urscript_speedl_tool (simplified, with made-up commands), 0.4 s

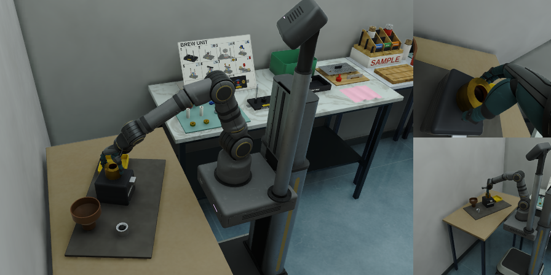R -307 915 1060, 1 100 -1, -85 1 53, 66, tips 13 0 104, 20 79 105, 5 79 105. Base. Camera 1063, 2 59 81, 100 -3 0

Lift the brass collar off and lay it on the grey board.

speedl(in_tool([-0.001, 0.000, 0.001, 0.00, 0.01, 2.02]), a=5)
rq_move(46)
set_thumb([0.000, 0.000, 0.000])
set_index([0.000, 0.000, 0.000])
set_middle([0.000, 0.000, 0.000])
set_base([0.000, 0.000, 0.000])
